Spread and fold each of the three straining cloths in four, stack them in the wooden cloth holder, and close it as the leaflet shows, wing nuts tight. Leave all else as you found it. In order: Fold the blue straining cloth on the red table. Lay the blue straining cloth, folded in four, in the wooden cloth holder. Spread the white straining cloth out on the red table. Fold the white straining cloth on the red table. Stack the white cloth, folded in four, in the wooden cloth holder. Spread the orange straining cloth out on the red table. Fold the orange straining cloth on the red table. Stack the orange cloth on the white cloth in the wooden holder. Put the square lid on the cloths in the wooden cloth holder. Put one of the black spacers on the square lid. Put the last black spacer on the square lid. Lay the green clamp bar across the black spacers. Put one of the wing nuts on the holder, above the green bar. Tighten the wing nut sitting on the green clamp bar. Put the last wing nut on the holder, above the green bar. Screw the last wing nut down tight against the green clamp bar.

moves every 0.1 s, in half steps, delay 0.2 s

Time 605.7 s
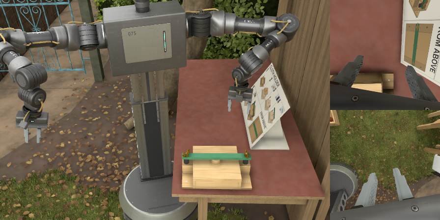C536 R358709498474596495405473481031e334621538 L579746580500600499595500468079e628650604

hold
hold
hold
hold
hold
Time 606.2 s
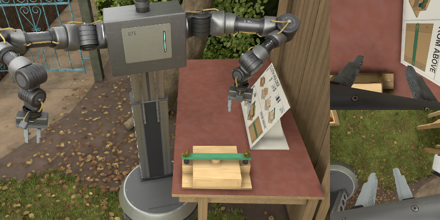C536 R358709498474596495405474481031e334621538 L579746580500600499595500468079e628650604

hold
hold
hold
hold
hold
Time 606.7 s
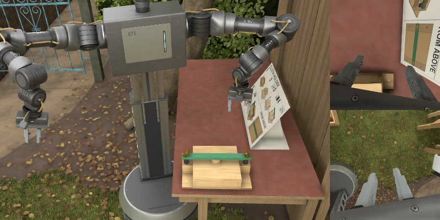C536 R358709498474596495405473481031e334621538 L579746580500600499595500468079e628650604

done
